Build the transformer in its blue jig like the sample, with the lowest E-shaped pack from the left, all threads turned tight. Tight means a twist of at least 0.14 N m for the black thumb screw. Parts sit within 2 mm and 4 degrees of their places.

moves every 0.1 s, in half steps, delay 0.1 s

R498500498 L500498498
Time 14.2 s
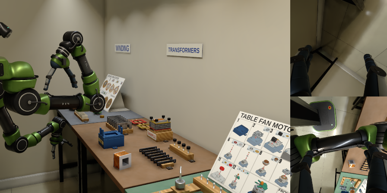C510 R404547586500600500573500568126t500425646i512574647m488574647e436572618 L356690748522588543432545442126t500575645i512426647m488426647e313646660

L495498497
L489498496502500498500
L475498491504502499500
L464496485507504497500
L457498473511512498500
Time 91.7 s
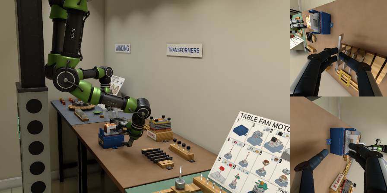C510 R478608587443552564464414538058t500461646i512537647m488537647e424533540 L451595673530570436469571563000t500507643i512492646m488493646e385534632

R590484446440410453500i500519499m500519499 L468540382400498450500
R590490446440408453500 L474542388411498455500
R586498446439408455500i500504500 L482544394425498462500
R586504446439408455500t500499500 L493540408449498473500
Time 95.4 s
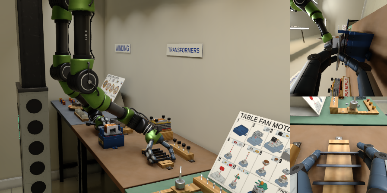C510 R526623554534560428413492451089t500447645i512552647m488555646e439535541 L452609632543487411506599489000t500507643i512493646m488493646e391535638

R496482498t500511500i500495500m500485501 L508508479t500476487i500527483m500527483
R495462502502500501500t500506500i500502500m500487501 L506506483
R488444507505500503500t500503500i500504500m500489501 L504504487
R468434525516500508500t500502500i500506499m500490500
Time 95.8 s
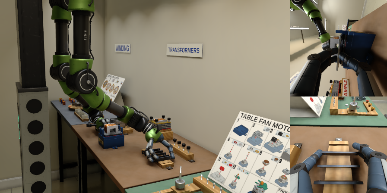C510 R525619554534561428413492451083t500450646i512544648m488558646e436535538 L454611628543487411506599489000t500508644i512493645m488493646e391535638

R442434541529500514500t500502500i500505499m500491500 L500500496
R414442563543500521500t500502500i500504499m500493500
R391454579556500527500t500502500i500503500
R377462589563500530500
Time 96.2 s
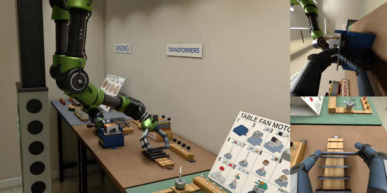C510 R518610560530572438414493450088t500447645i512549647m488556646e430533531 L454611627543487411506599489000t500508644i512493645m488493645e391535638

R373466594568500533500i500502500m500495501
R372468596568500533500
R372470596570500534500t500502501
R372470596569500536500
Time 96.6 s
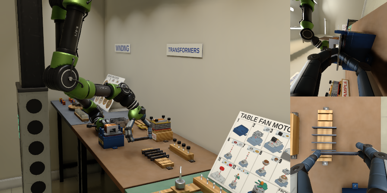C510 R497605576516594469415497448089t500447645i512551647m488556646e423529518 L454611627543487411506599489000t500508644i512493645m488493645e391535638

R373472592568500535500t500503500
R386482585562502532500t500506500i500498500m500492501
R402496570551502527500t500510500i500495500m500489501
R431512551537502520500i500495500
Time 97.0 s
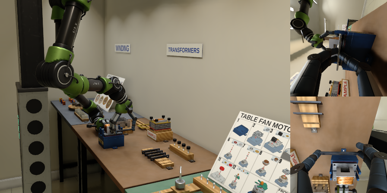C510 R476600592498600506415501447089t500447645i512551647m488556646e422525506 L454611627543487411506599489000t500508644i512493645m488493645e391535638

R458522533523500513500t500507500i500498500m500491500
R479524516t500504500i500501500m500492500
R489520508505500503500t500503500i500502500m500493500
Rt500502500i500503500m500493501
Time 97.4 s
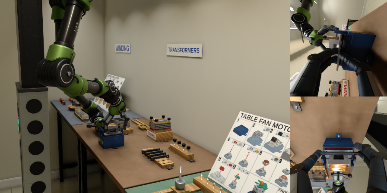C510 R467603599489597522415502448086t500448645i512547647m488556646e424524503 L454611627543487411506599489000t500508644i512493645m488493645e391535638

Ri500503500m500494501
hold
Rt500502501i500502500m500495501
hold
hold
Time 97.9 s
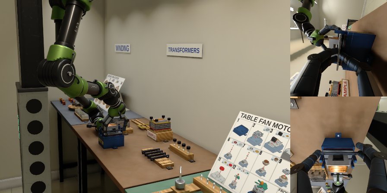C510 R467604600489597523415503448090t500446646i512551647m488556647e425524503 L454611627543487411506599489000t500508644i512493645m488493645e391535638

Rt500504500i500499500m500493500
Rt500508500i500496500m500490500
Rt500512500i500493500m500488500
Rt500510500i500496500m500490501
R499500502t500505500i500501500m500492501 Lt500487494i500514493m500514493
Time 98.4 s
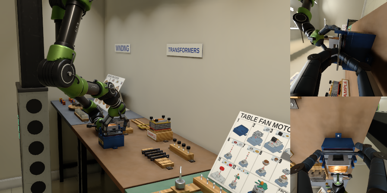C510 R467604600489597523415503448087t500448645i512548647m488556646e425524503 L454611627543487411506599489000t500508644i512493645m488493645e391535638

R498502504t500503500i500503500m500492501 L499500502t500499500i500501500m500501500
R497506510t500502500i500504500m500493501 Lt500501500i500499500m500499500
R494508517 Lt500502500i500498500m500498500
R492512521t500502501i500502500m500494501 L496500505504500502500t500503499i500497499m500497499
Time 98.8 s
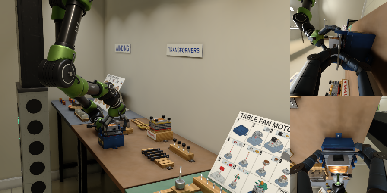C510 R467605600489597523415503448087t500448645i512549647m488556646e426524503 L454611628543487411506599489001t500510645i512491646m488492646e391535639

R492514521i500502500 L493498510507500503500
R495514515 L489498519516500508500
R496514509i500500499m500493500 L485498526523500513500t500501501i500498501m500497501
R497512505t500507500i500497500m500490500 L483500530532500517500t500502501i500498501
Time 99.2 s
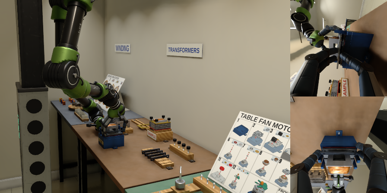C510 R466607604489597523415503448089t500447646i512551647m488556647e429526505 L453611630543493410503600494007t500513644i512489645m488489645e388534635

R496510503t500511500i500494500m500488500 L484504528540500519500t500502501i500498501
R496508503t500510500i500496501m500490501 L490508517543500521500i500498501m500498501
Rt500504500i500501500m500493501 L496510505540500519500m500499500
Rt500501500i500505500m500496501 L502510492532500516500m500499500
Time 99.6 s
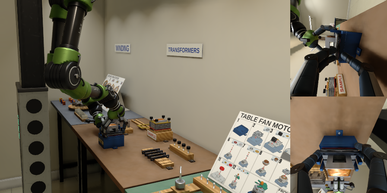C510 R465609605489597523415503448086t500448645i512547647m488556646e430526506 L451612634543515411494599513010t500514645i512487646m488487647e384533630

L507506486
Rt500501500 L509504482512500503500t500501501
L509502482504500502500
Rt500504500i500499500m500493500 L507500481
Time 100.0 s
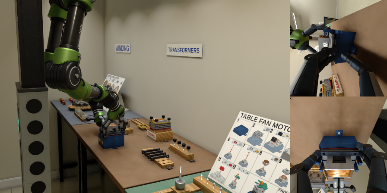C510 R465609605489597523415503448089t500447645i512551647m488556646e430526506 L452614632541530414487595527012t500515645i512486647m488486647e378532627

Rt500505500i500498500m500492500 L508500484
L508500484
Rt500504501i500499500m500494501 L508500484
Rt500503501i500501500m500495501 L505498485
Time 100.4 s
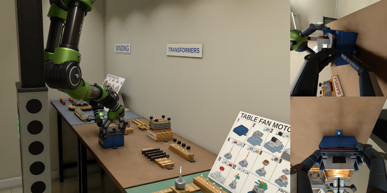C510 R465609605489597523415503448088t500447645i512550647m488555646e430526506 L453614629541531414486595528012t500516646i512486647m488486646e376532628

L503498488
L503500493
Rt500504500m500493500 L502500496
Rt500506500i500499500m500492500
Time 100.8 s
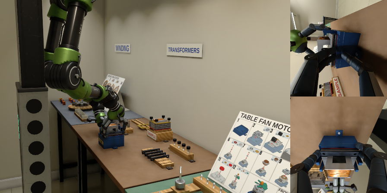C510 R465609605489597523415503448089t500447645i512551647m488556646e430526506 L454614627541531414486595528012t500516646i512486647m488486646e375532629

Ri500498500
Rt500505500i500499500m500493501
Rt500504500m500494501
Rt500503500i500501500
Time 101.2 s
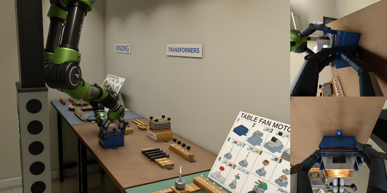C510 R465609605489597523415503448088t500447645i512550647m488556646e430526506 L454614627541531414486595528012t500516646i512486647m488486646e375532629

Rm500495501
Rt500502501i500502500
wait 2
Rt500505500i500499500m500493500
Rt500509500i500496500m500490500
Rt500512500i500493500m500488501 L500500500
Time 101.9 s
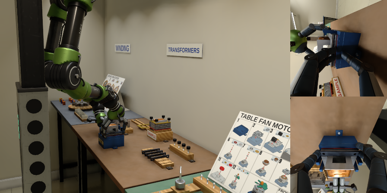C510 R465609605489597523415503448089t500447645i512551647m488555646e430526506 L454614627541531414486595528012t500516646i512486647m488486646e375532629

Rt500509500i500496500m500490501
Rt500506500i500500501m500491501
Rt500504500i500503500m500492501
Rt500503501i500503500m500493501
Rt500503500i500503499
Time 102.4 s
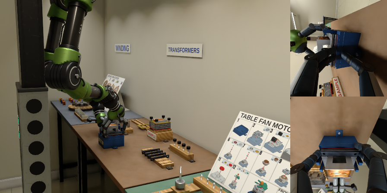C510 R465609605489597523415503448087t500447645i512548647m488556646e430526506 L454614627541531414486595528012t500516646i512486647m488486646e375532629

Rt500502500m500495500 L499500502
Ri500502500 L496496509
Ri500502500 L491492518
L485484535503500499500
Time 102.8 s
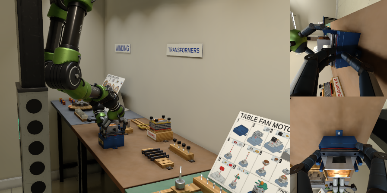C510 R465609605489597523415503448089t500446645i512551647m488555646e430526506 L454614628541531414486595528012t500516646i512486647m488486646e375532629

R502500501 L482476556505500498500
Rm500496501 L478468583513502495500
Rt500502500m500497500 L477462607522504495500
R500498500t500501500m500499500 L471458628529504494500
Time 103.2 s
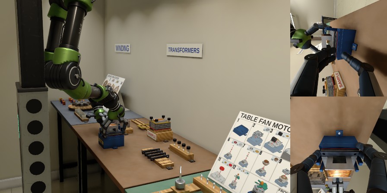C510 R466609605489597523415503448090t500447645i512552647m488556646e430526506 L450609640541535416489593534012t500516646i512486647m488486646e379532625

Rt500499500m500501500 L467454642535504497500
R498496499t500497500i500502500m500502500 L456452647537502502500
R499492497t500496500i500504500m500503500 L445452647537502507500
R501482494t500495500i500505500m500504500 L430452641534500512500
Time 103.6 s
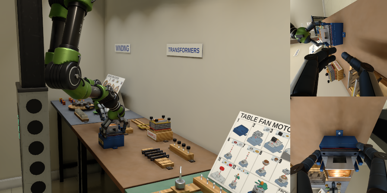C510 R466609605489597523415503448093t500445645i512552647m488558646e430526506 L445603661541549423490586550012t500516646i512486647m488486646e384532624

R505472489t500494500i500507500 L422450635531500515500
R513462482498500499500t500496500m500501500 L411450630528496520500
R523456476495502497500 L402450621524494523500
R545466466487506494500 L398450611521494526500
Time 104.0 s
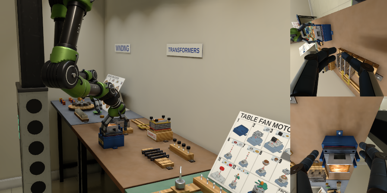C510 R467604603489597523415503448104t500439645i512559647m488561646e428525505 L432595684537565434482575564012t500516646i512486647m488486646e390533627

R571482459480510490500 L398454597516492526500
R600506453471514486500 L413462574509494522500
R620524449464516483500 L435470553505494518500
R632536446459518480500 L461482530
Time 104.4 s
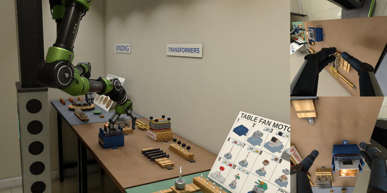C510 R482603595497600509411501454104t500439645i512560647m488560646e421527512 L415588700530575441469566569012t500516646i512486647m488486646e394535635

R636542443457520479500
R631544445457518479500 L494498504501500503500
R617544450462516482500
R589544463472512484500
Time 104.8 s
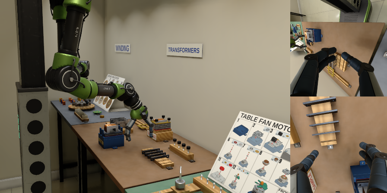C510 R502609586506599488408501462104t500439645i512560647m488560646e424531523 L413587702528576442467565569012t500516646i512486647m488486646e395535636

R559540475481508489500
R530530488488504492500
R512520493
hold
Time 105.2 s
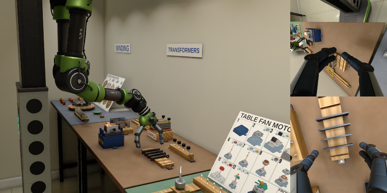C510 R512615582511597477406502466104t500439645i512560647m488560646e430533531 L413587702528576442467565569012t500516646i512486647m488486646e395535636

hold
hold
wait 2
R498502499
R498506499
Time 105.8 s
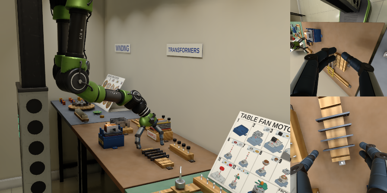C510 R512616582511596476406503466104t500439645i512560647m488560646e431533532 L413587702528576442467565569012t500516646i512486647m488486646e395535636

R500512500
R500516500
R500522500
R498526499
